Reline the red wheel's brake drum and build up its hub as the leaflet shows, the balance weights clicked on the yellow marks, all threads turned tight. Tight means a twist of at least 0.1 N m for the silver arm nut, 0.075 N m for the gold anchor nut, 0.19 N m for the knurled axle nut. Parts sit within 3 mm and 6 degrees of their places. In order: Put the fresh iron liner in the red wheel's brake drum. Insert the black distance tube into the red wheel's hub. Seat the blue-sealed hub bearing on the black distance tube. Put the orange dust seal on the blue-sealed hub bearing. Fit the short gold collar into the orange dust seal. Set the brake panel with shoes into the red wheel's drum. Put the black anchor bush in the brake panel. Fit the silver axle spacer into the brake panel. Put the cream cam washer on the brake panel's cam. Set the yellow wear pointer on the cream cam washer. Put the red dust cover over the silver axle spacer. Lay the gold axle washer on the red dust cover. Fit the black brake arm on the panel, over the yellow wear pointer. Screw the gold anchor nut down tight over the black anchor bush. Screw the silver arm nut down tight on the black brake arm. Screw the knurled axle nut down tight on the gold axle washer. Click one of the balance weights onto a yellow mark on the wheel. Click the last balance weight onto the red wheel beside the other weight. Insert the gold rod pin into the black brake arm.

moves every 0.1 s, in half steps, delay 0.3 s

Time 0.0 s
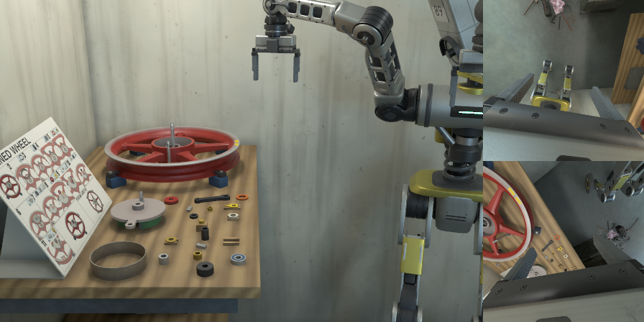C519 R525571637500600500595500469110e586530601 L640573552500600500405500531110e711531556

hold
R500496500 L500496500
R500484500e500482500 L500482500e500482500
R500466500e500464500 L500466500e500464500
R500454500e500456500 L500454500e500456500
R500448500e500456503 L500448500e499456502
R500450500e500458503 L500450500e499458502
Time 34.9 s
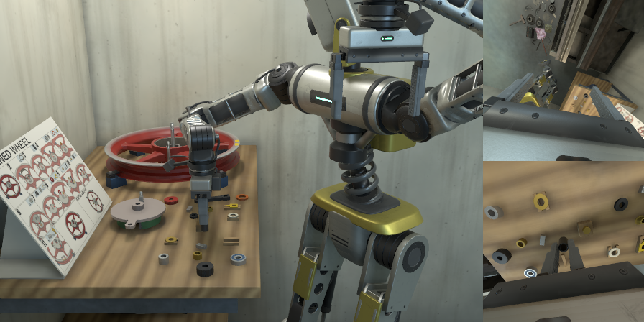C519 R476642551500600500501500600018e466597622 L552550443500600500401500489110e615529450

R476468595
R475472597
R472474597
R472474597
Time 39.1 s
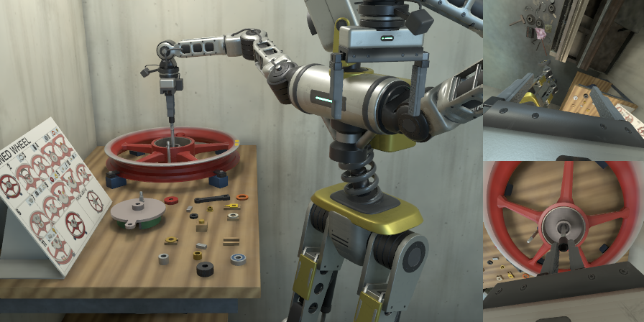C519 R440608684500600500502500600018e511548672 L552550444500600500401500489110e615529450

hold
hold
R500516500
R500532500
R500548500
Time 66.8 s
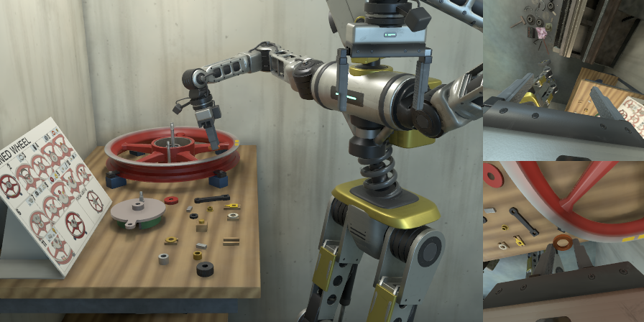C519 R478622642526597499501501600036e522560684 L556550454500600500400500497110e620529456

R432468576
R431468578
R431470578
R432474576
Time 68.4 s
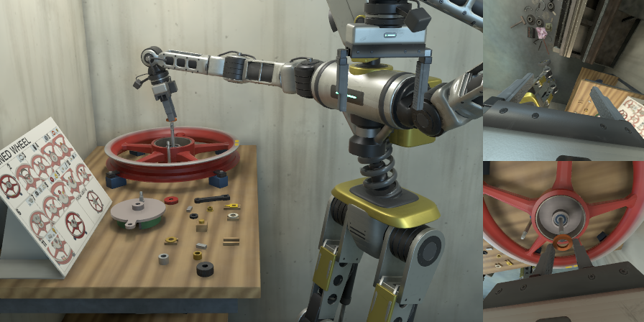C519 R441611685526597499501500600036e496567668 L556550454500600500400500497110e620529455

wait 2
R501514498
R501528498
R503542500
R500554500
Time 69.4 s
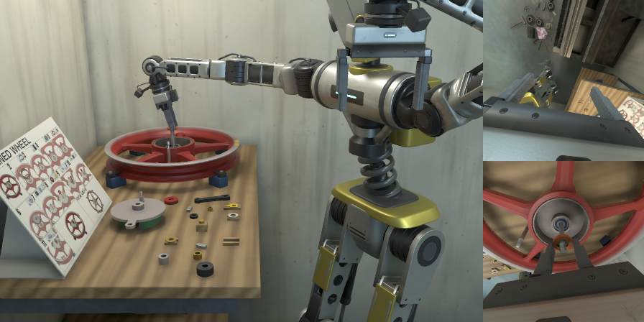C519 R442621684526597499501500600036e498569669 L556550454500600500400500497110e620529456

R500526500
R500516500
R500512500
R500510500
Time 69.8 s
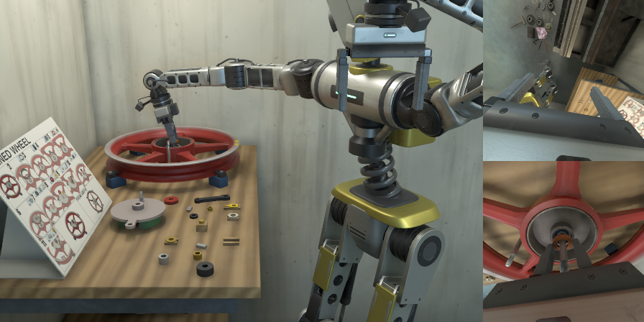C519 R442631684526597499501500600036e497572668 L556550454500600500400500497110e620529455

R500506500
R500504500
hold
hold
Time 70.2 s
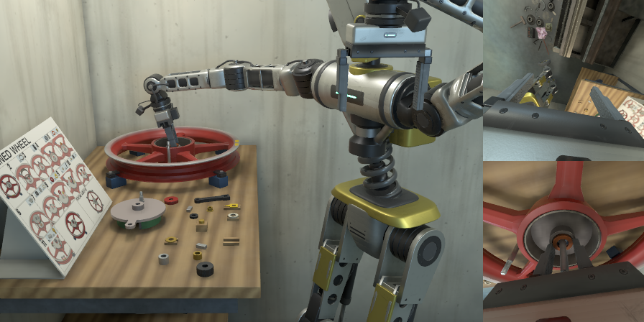C519 R441634684526597499501500600036e497573668 L556550454500600500400500497110e620528456

R500500500
hold
hold
hold
R500500500500500500510
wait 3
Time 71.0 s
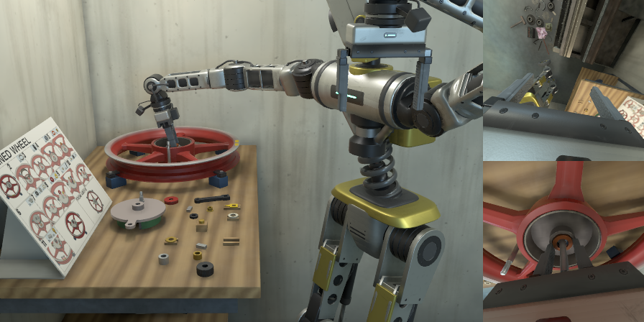C519 R441634684526597499501500600036e497573668 L556550454500600500400500497110e620529455

hold
hold
hold
R500500500500500500503
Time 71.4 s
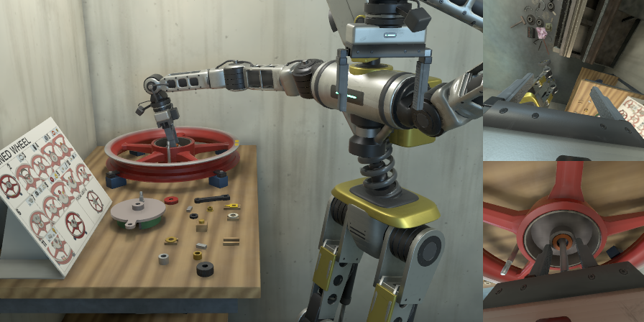C519 R441634684526597499501500600046e497573668 L556550454500600500400500497110e620529456

R500502500502506501500
R498502499500520503500
R497504497502538507500
R495504496504560511500
R497504497504576511500
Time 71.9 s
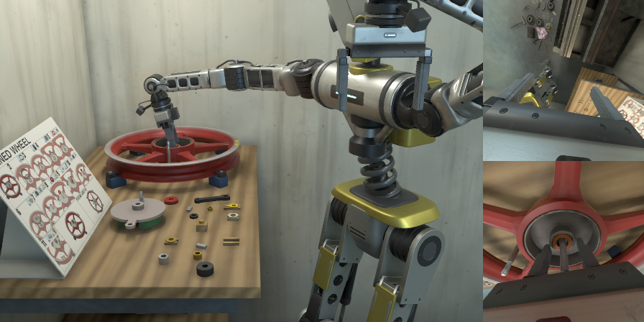C519 R442634684525597499505500600049e497573668 L556550454500600500400500497110e620528456

R498502499505584512500
R498502499508586512500
R499502502509586511500
R499500502511584509500
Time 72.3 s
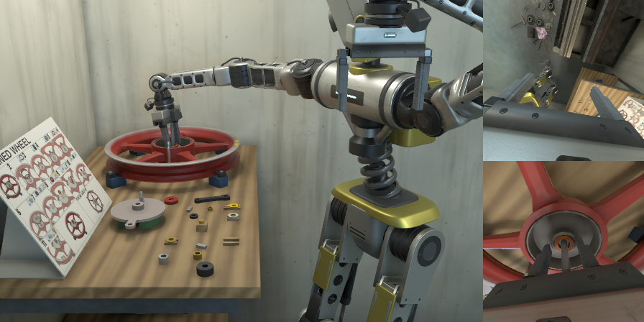C519 R440635684515599492550499586049e501571672 L556550454500600500400500497110e620528456

R499500502512580508500
R497500503512568505500
R499498502507548501500
R500498500504528501500
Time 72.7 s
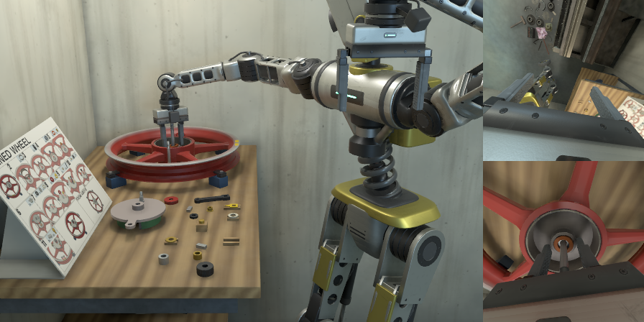C519 R440635684503600494589500546049e508567677 L556550454500600500400500497110e620529455

R499500502502512501500
R500500500500504500500
R500500500
hold
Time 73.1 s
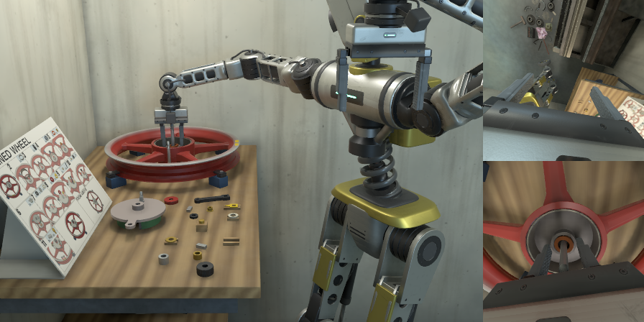C519 R440635684500600500600500508049e510565679 L556550454500600500400500497110e620528456

hold
R500500500500500500487
R500502500500500500496
hold
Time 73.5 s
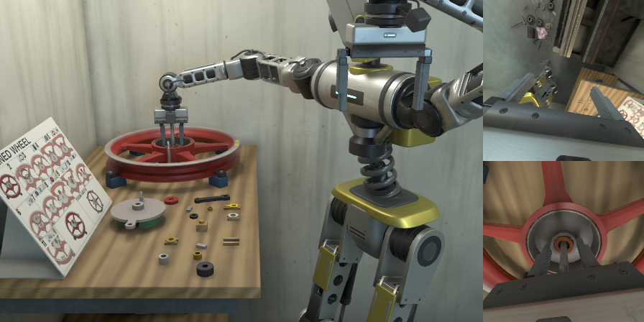C519 R440635684500600500600500507049e510565678 L556550454500600500400500497110e620528456

hold
hold
hold
hold
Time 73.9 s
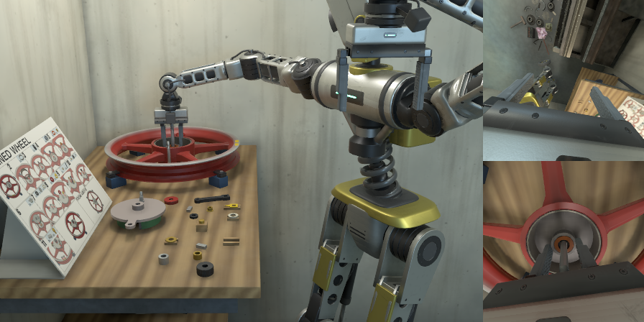C519 R440635684500600500600500507045e510565678 L556550454500600500400500497110e620528456

R500480500
R500456500
R501428498
R501408498500498500500
R501402493500496500500
R504408480500492500500
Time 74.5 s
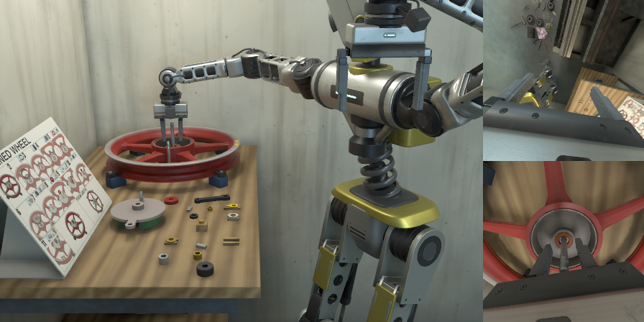C519 R440628684500600500600500507045e511565679 L556550454500600500400500497110e620528456

R513442445500484500500
R520478412501476498494
R522504398500474497500
R522516395498474499500
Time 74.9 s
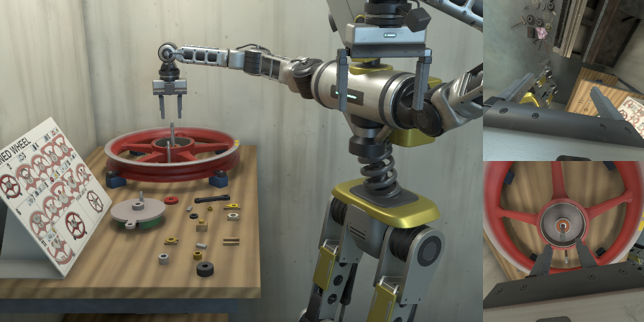C519 R440608681499600500599501512045e512563680 L556550454500600500400500497110e620528456

R523522396498472499500
R523524396498472499500
R520524396498474499500
R522524398498474499500
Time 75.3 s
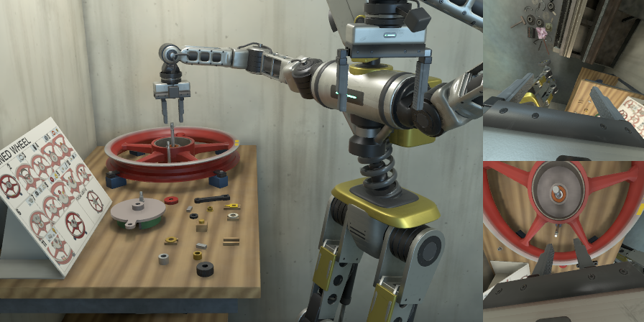C519 R445608661500600501596500529039e514562680 L556550454500600500400500497110e620528456

R522524398498474499500
R522524398500474500500
R521524399500472500500e458524472
R521524399497472500500e456524462
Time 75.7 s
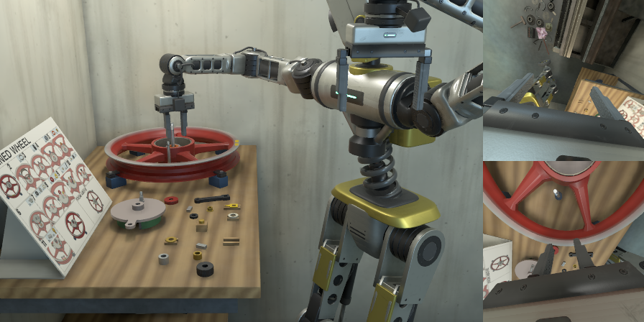C519 R449613639500600501588500548039e509564678 L556550454500600500400500497110e620528456

R522522398497474500500e456524459
R523524399500474500500
R521524399500474500500
R521524399500474500500
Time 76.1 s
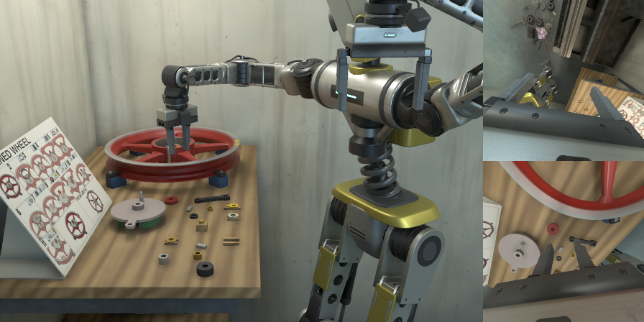C519 R455619613500600500574500567039e500570671 L556550454500600500400500497110e620528455

R523524399500474500500
R523524399498474499500
R521524399498474499500
R521522399499474502500
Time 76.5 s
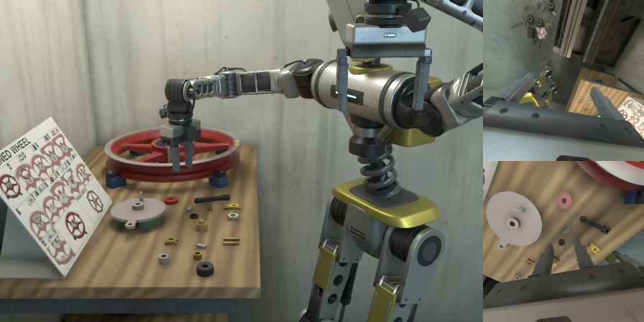C519 R459624591500600501559500580039e490577658 L556550454500600500400500497110e620528455

R522522400499474502500
R522522400500474500500
R522524398500472500500
R522526398499472502500
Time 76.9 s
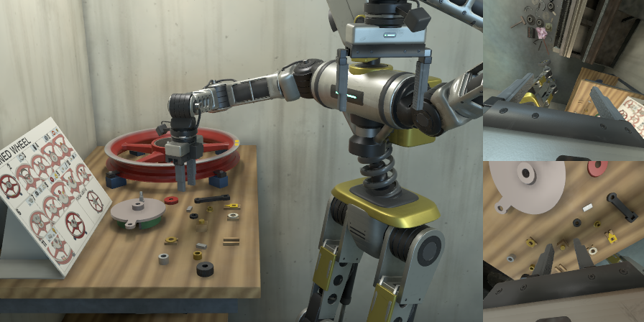C519 R464629571500600500544500590039e481584640 L556550454500600500400500497110e620528455

R522526400497474500500
R521528402498474499500
R520532406500476500500
R518536418499478502500
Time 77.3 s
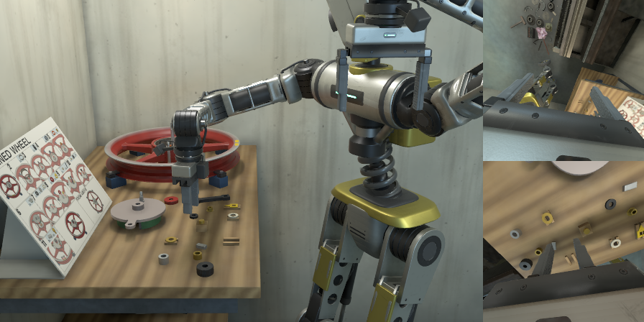C519 R468634549500600501525499597039e478588620 L556550454500600500400500497110e620528455

R511534444499482502500
R505528473499490502500
R502514491497496500500
R501504498
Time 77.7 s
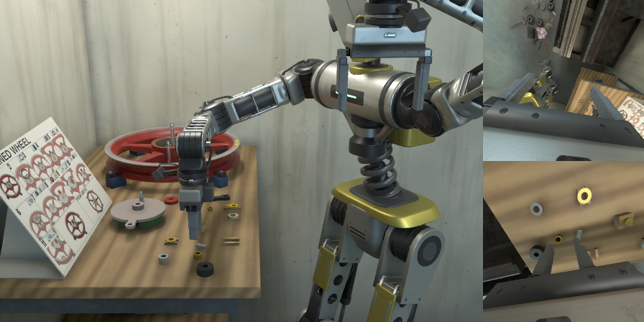C519 R473642527500600501504499600039e480590600 L556550454500600500400500497110e620528455

R500500500500500500500
hold
hold
R500510500
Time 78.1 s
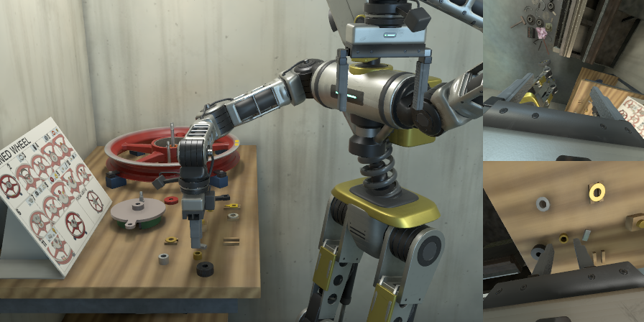C519 R474645525500600500501500600039e481591597 L556550455500600500400500497110e620528455

R500522500
R500532500
R500534500
R500528500
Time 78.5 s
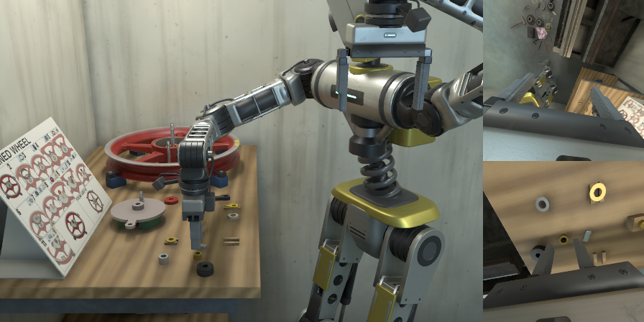C519 R474647525500600500501500600039e482592596 L556550454500600500400500497110e620528455

R500518500
R500508500
hold
hold
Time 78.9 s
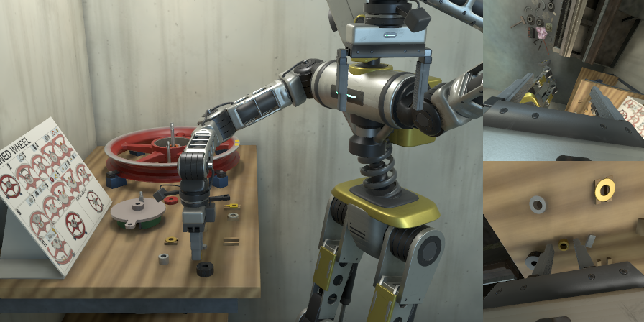C519 R473653525500600500501500600039e483594596 L556550454500600500400500497110e620528455

R500500500500500500461
hold
hold
hold
hold
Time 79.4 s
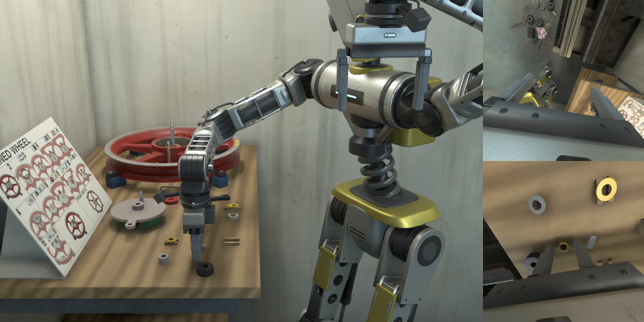C519 R474654525500600500501500600034e483595596 L556550454500600500400500497110e620528455

hold
R500478503
R498458509
R492446538
R485444569
R479450590
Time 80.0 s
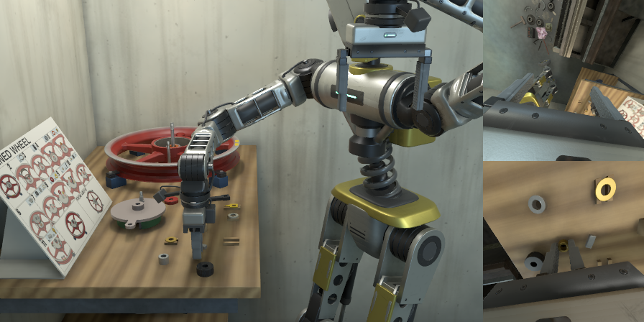C519 R474653525500600500501500600019e483594596 L556550454500600500400500497110e620528455

R479460598
R478468602
R477472604
R477474604
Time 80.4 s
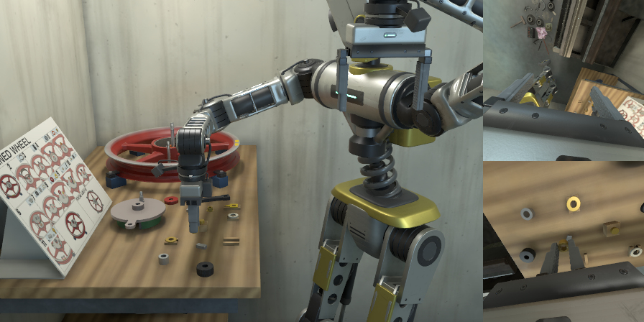C519 R471640538500600500501500600019e479590610 L556550455500600500400500497110e620528455

R478474605
R478474605
R478474602
R478476602
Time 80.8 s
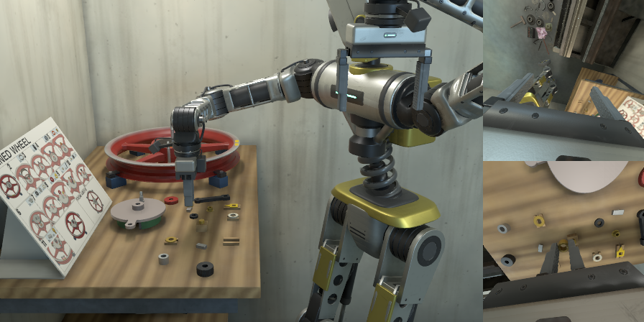C519 R466634561500600500501500600019e479586631 L556550454500600501400500497110e620528455

R477476604
R477476604
R478474602
R478474602
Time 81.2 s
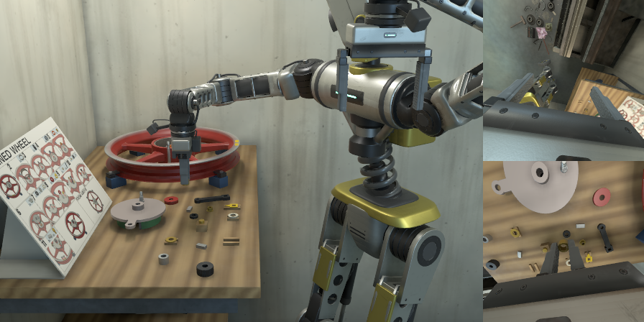C519 R461628584500600500501500600019e486580651 L556550454500600501400500497110e620528455

R477474604
R477476604
R478476602
R477474604
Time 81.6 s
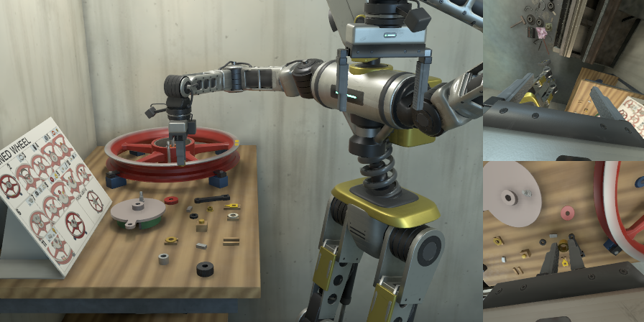C519 R456622607500600500501500600019e496573667 L556550454500600501400500497110e620528455

R477474604
R477474604
R477476604
R478476602
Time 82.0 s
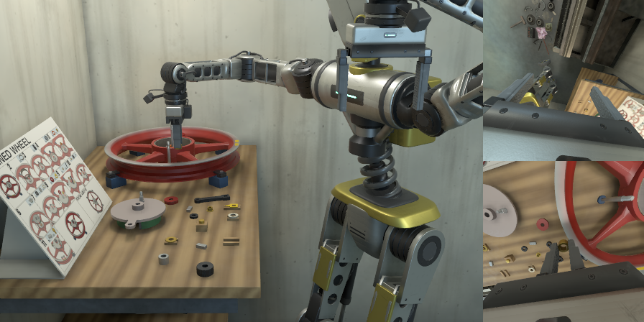C519 R451617630500600500501500600019e506566676 L556550454500600500400500497110e620528455

R478476602
R477476604
R477480604
R478488600
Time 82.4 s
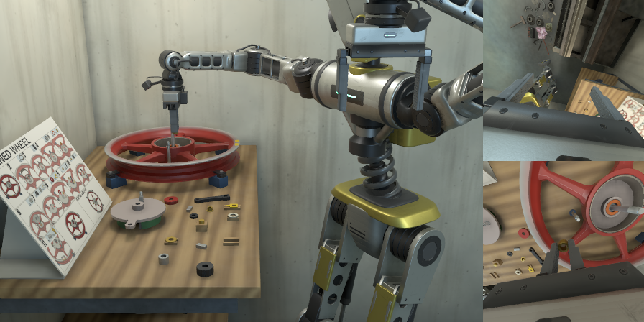C519 R447612650500600499501501600019e513563680 L556550454500600500400500497110e620528455

R480496591
R486508562
R491518532
R495518512
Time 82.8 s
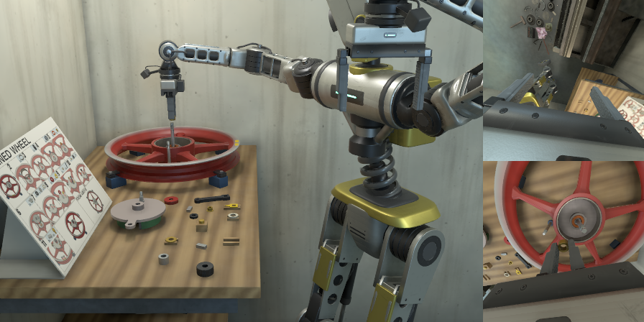C519 R442607675500600499501501600019e513562680 L556550454500600500400500497110e620528455

R499512502
hold
R500502500
R498502499
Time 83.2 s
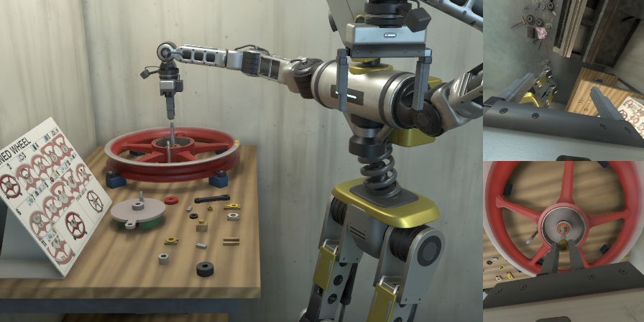C519 R440609684500600500501500600019e511563679 L556550454500600500400500497110e620528455

hold
hold
hold
hold
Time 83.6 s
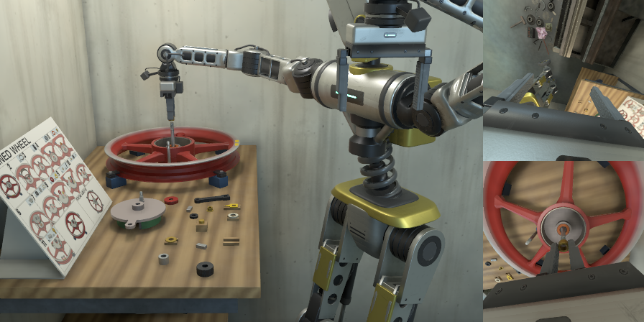C519 R440611685500600500501500600019e511563679 L556550454500600500400500497110e620528455

R500502500
R503504500
R503506500
R502508501
R500510500
R500510500
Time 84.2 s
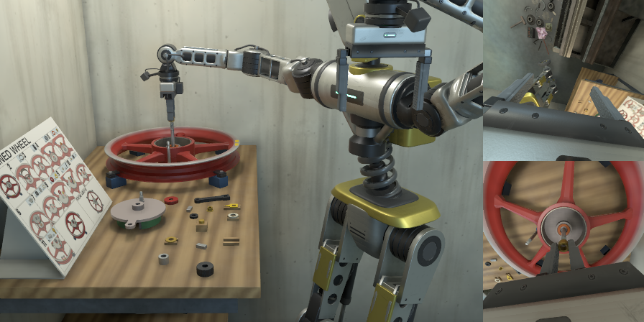C519 R440611684500600500501500600019e511563679 L556550454500600500400500497110e620528455

R500508500
R500504500
hold
hold
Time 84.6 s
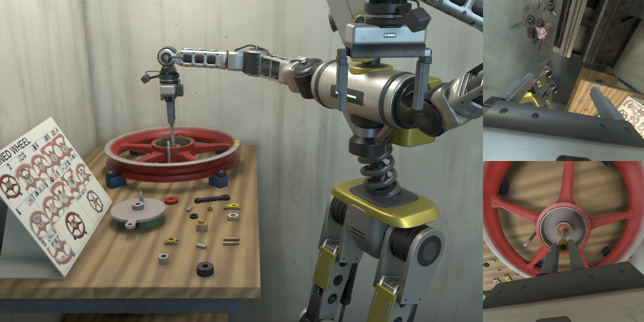C519 R440613684500600500501500600019e511563679 L556550454500600500400500497110e620528455

R500516500
R500536500
R500554500
R500562500
R500560500
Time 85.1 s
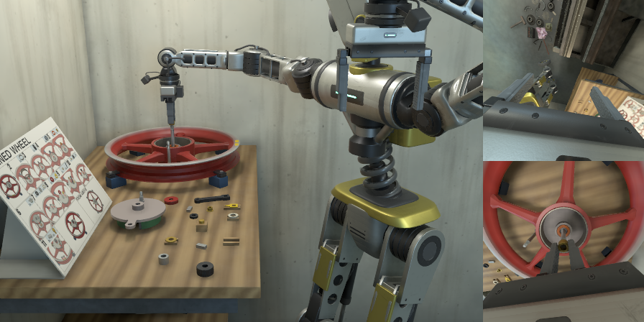C519 R440614684500600500501500600019e512563679 L556550454500600500400500497110e620528455

R500554500
R500538500
R500524500
R500516500
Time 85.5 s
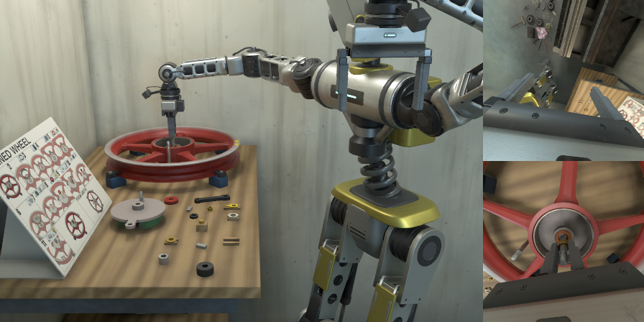C519 R440628684500600500501500600019e511564679 L556550454500600500400500497110e620528455

R500512500
R500506500
hold
hold
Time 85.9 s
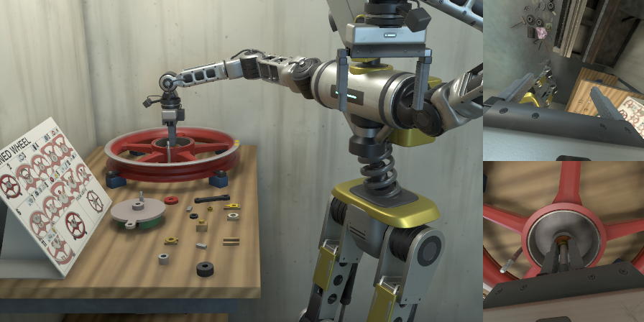C519 R440634684500600500501500600019e510565678 L556550454500600500400500497110e620528455

R500504500500500500510
hold
hold
hold
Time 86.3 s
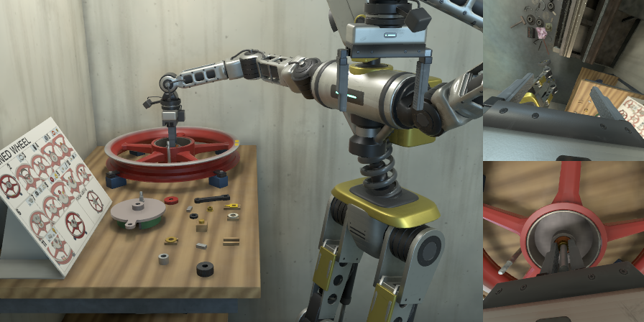C519 R440635684500600500501500600019e510565678 L556550454500600500400500497110e620528455

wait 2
R500482500
R500458500
R500426500
R500406497
R499398492
